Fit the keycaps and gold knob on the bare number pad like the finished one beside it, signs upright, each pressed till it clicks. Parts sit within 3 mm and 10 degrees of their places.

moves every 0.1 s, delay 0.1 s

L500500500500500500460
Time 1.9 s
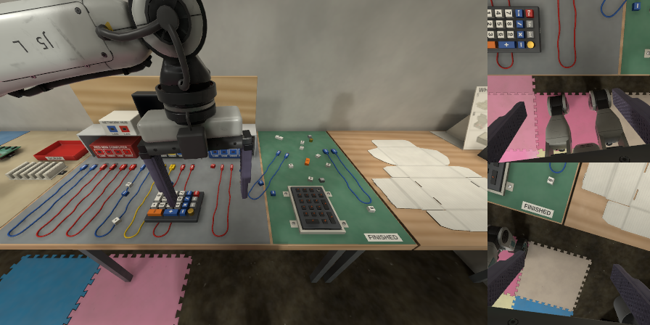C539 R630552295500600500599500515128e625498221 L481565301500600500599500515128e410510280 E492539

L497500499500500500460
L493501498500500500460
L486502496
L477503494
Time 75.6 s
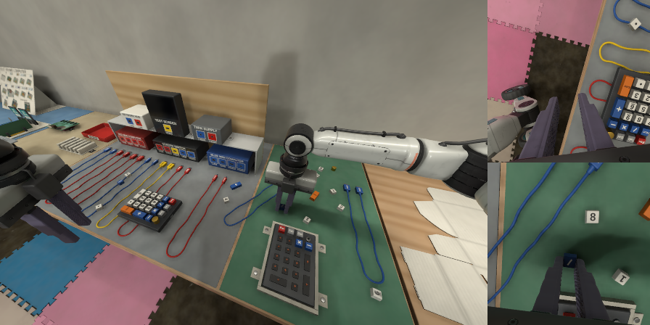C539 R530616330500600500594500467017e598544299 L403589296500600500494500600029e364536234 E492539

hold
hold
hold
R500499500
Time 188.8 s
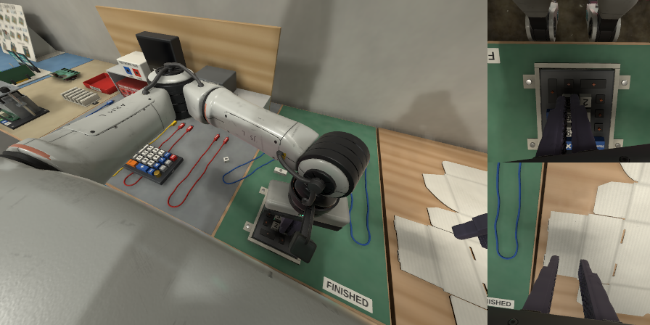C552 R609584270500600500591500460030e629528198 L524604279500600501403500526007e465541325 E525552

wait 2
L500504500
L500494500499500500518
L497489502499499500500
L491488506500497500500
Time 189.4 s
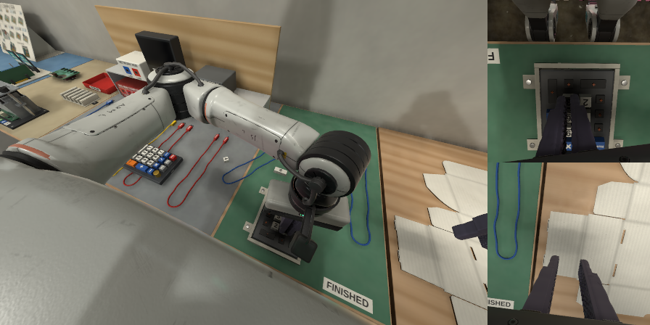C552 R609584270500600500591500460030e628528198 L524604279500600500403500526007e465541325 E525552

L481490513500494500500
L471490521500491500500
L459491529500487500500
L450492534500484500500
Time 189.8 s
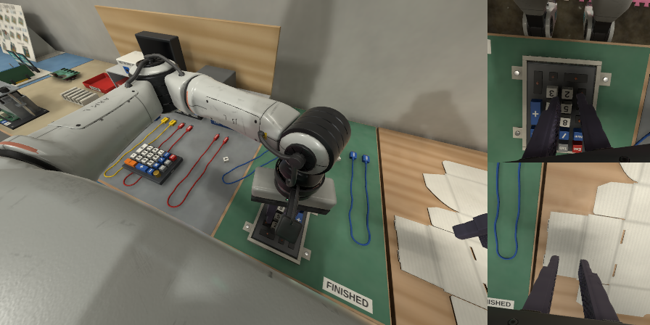C552 R609584270500600500591500460030e628528198 L518599283500600500402500520025e455538328 E525552

L446494536500481500500
L445495536500477501500
L444496536500474501500
L443497535500471501500e429492474
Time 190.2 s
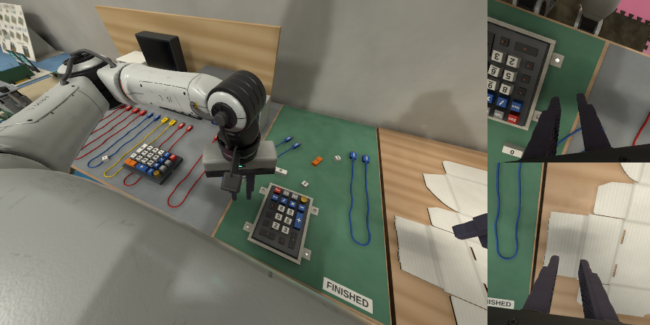C552 R609584270500600500591500460030e629528198 L497596298501600500400501494025e424537327 E525552

L442498533500468501500
L442498533500464501500
L441499531500461501500
L440500530500458501500
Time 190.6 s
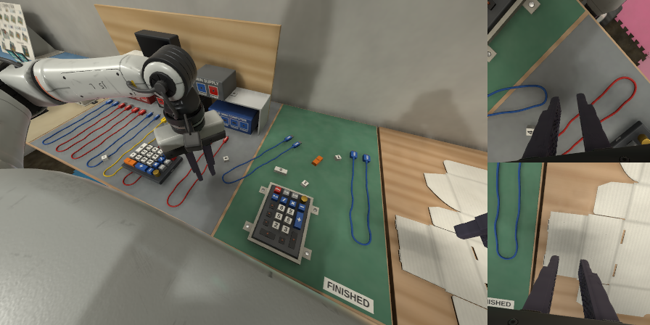C552 R609583270500600500591500460030e628528198 L469594314501600500417501444025e393534312 E525552

L440500528500457501500e461493455
L439501527500457501500
L438502525501460501500
L437502523501463501500
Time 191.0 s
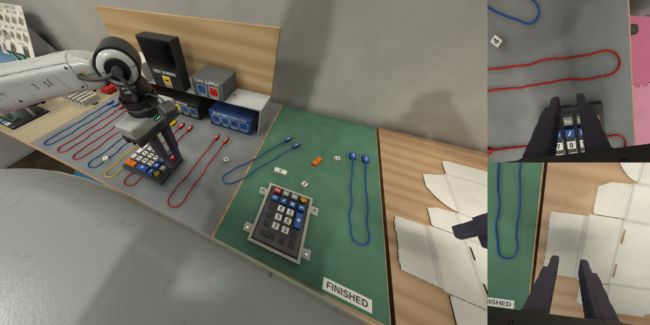C552 R609585270500600500591500460030e628528198 L442595327501600499468500405025e375533292 E525552

L437502520500466501500
L437504518500470501500
L436506516500474501500
L436507514500476501500e493498478
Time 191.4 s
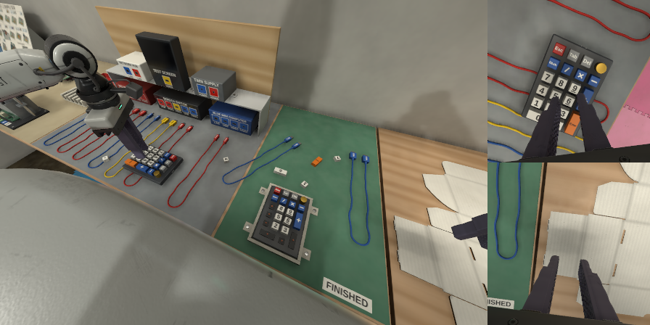C552 R609585270500600500591500460030e628528198 L418596334501600499514499401025e368531276 E525552

L437510512501480501500e495500482
L439512510501483501500e496500485
L448514506500486501500e498500491
L460515504500490501500
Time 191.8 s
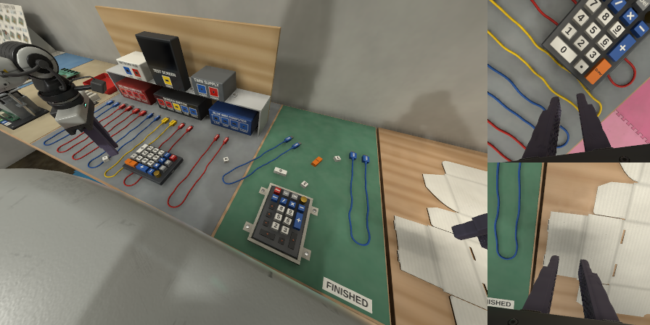C552 R609585270500600500591500460030e628528198 L387600340501600500549500413025e366531268 E525552

L476515503501494501500
L488512502501496501500
L496507501
hold
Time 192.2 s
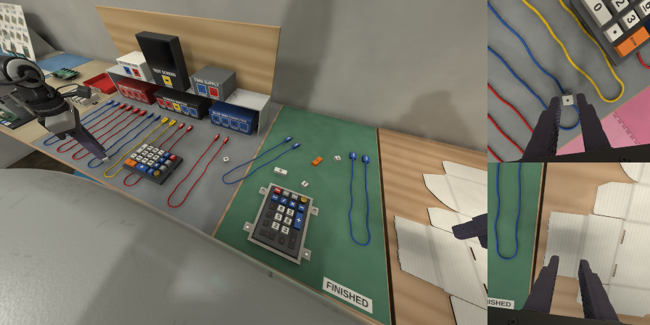C552 R609584270500600500591500460030e629528198 L375606341500600500559500419025e366530267 E525552

L501500500500500500500
hold
L500502500
L501509500500502500500
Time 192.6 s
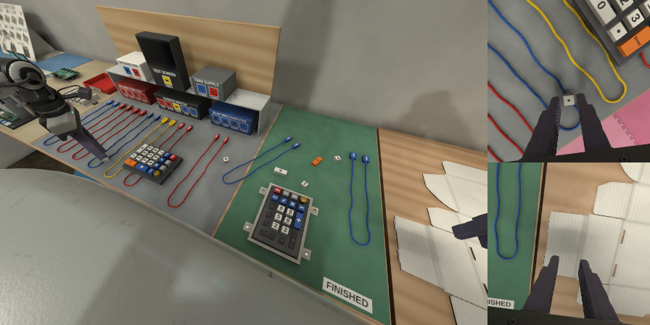C552 R609584270500600500591500460030e628528198 L375607342500600500560500420025e366530267 E525552

L502517500500504500500
L501515501
L500509501
hold
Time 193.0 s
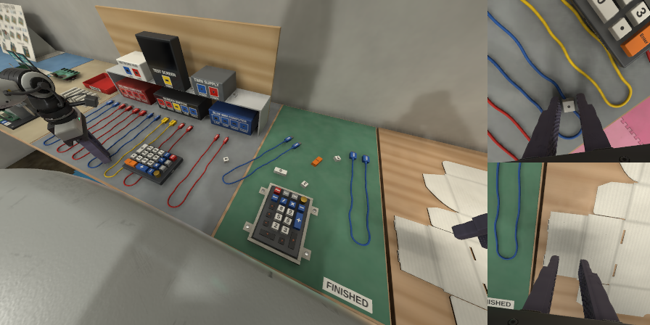C552 R609584270500600500591500460030e629528198 L375612342500600500557500418025e366530268 E525552

hold
hold
L500500500500500500475
hold
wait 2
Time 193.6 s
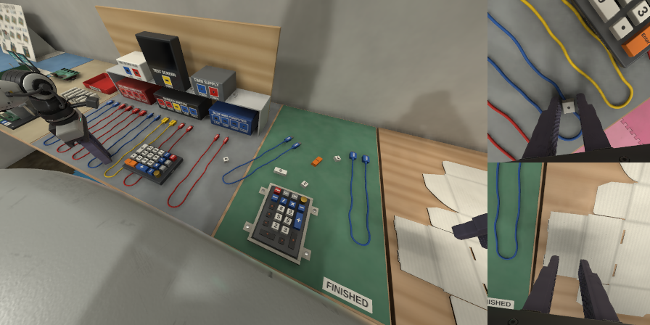C552 R609584270500600500591500460030e628528198 L375613342500600500557500418018e366530269 E525552

hold
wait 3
L500495500
L501488500
L509481501500502500500
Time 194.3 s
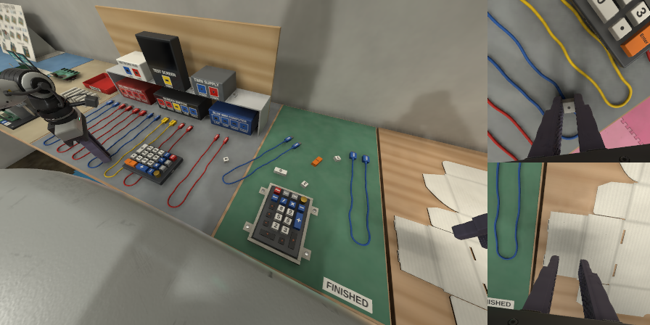C552 R609584270500600500591500460030e629528198 L375611342500600500557500418017e366530269 E525552

L519478502500504500500
L534478502500506500500
L548481502499509500500
L558484501499513500500
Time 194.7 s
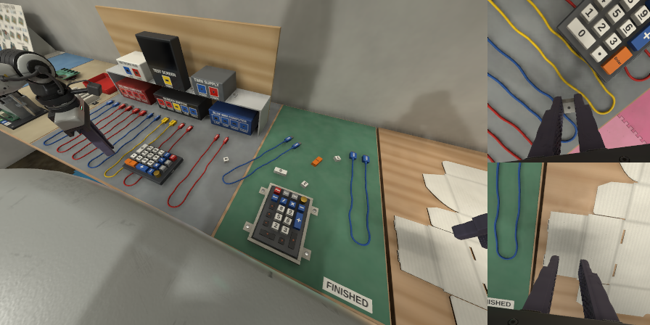C552 R609584270500600500591500460030e629528198 L383603343500600501552501415017e366530269 E525552

L564488498499517500500
L565491492500520499500
L565493488500523499500
L564495484499527499500
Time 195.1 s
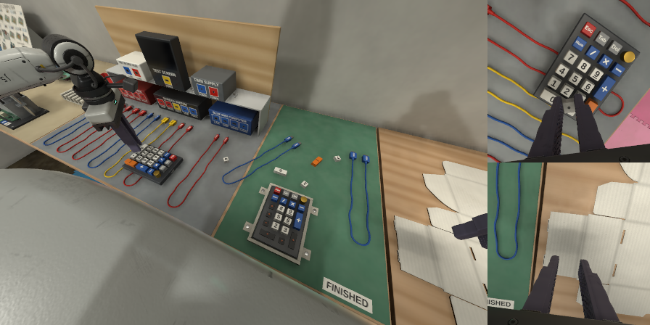C552 R609584270500600500591500460030e628528198 L414597341499600501526501403017e369531279 E525552

L563496481499530499500
L562497477500534499500
Re499500500 L560498473500538500500e521502534
L559499470499541500500
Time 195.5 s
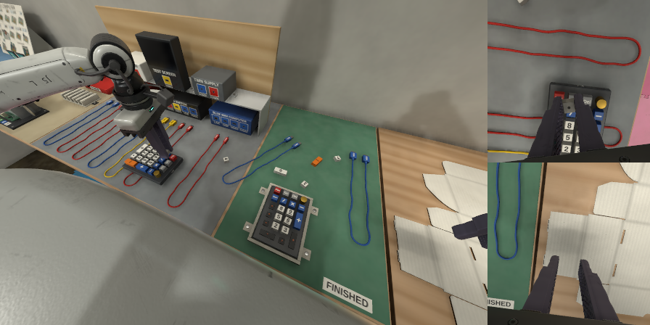C552 R609585270500600500591500460030e629528198 L441595332499600501477500403017e375534292 E525552

L558499468499543499500
L557501465499545499500
L555501464499545499500e546501539
L554501463499542499500
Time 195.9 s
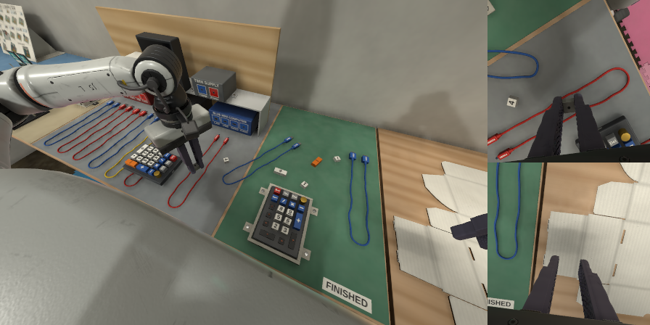C552 R609585270500600500591500460030e629529198 L466596317499600500422500437017e390536309 E525552

L554501461500538499500
L553503459500535499500
L552504459499532499500
L551504458499528499500
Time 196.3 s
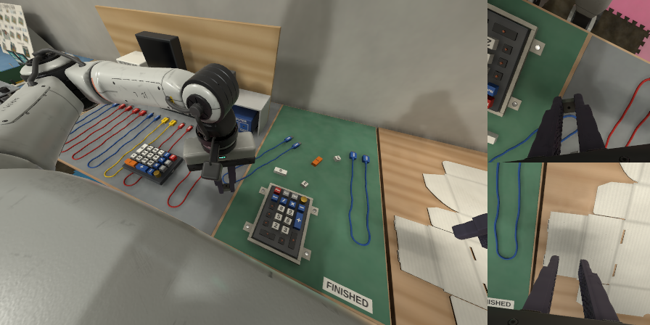C552 R609584270500600500591500460030e628529198 L489596300499600501401499490017e416536325 E525552

L550504457499525499500
L548505459500521499500
L544507462500518499500
L536508468499514499500
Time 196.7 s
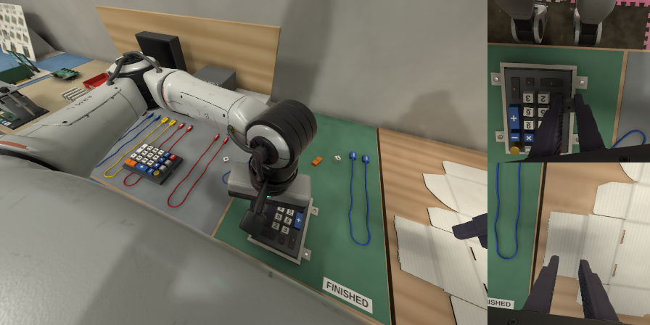C552 R609584270500600500591500460030e628529198 L511598282499600501403499526017e449538329 E525552

L527508475499510499500
L517508485500507499500
L509507492500504499500
L504504497
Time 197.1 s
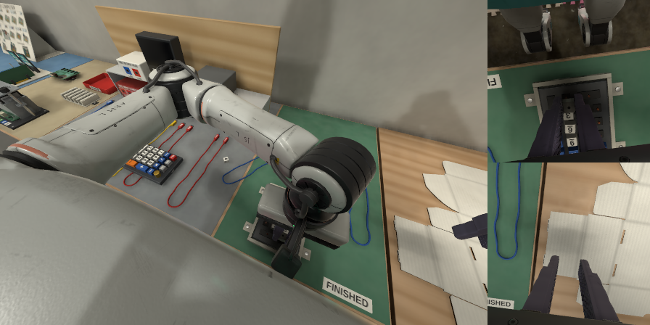C552 R609584270500600500591500460030e628529198 L521602273500600500408500540017e466540325 E525552

L501501499500501500500
hold
hold
L500504501
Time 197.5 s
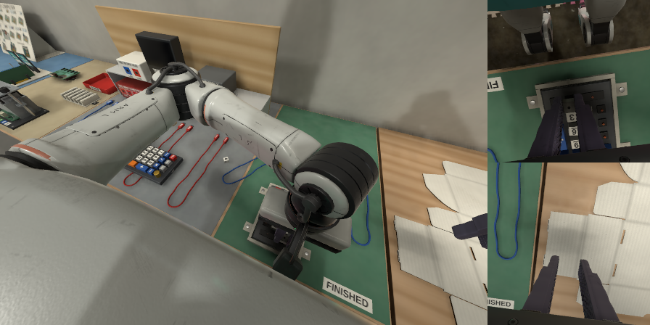C552 R609584270500600500591500460030e628529198 L521602272500600500409500541017e468540324 E525552

L500507501
L500508501
L500508500
L499506500
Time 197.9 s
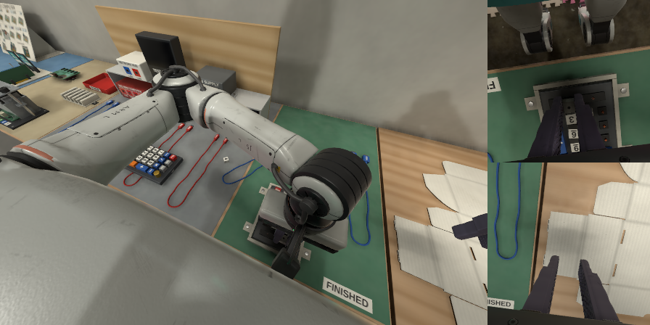C552 R609584270500600500591500460030e628529198 L521605273500600500409500541017e467542324 E525552

L500504500500500500510
L500502500500500500505
hold
hold
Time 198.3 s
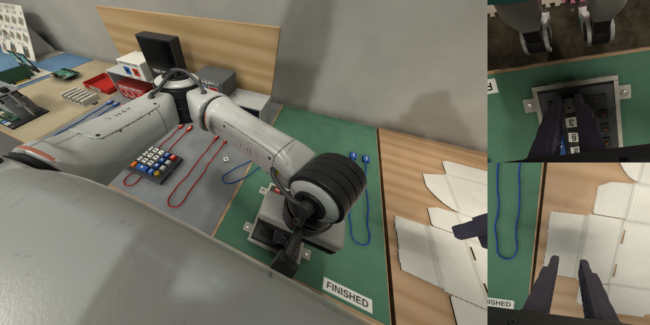C552 R609584270500600500591500460030e628529198 L521607272500600500409500541017e467543324 E525552

hold
hold
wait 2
L501494502
L502489503500500500486
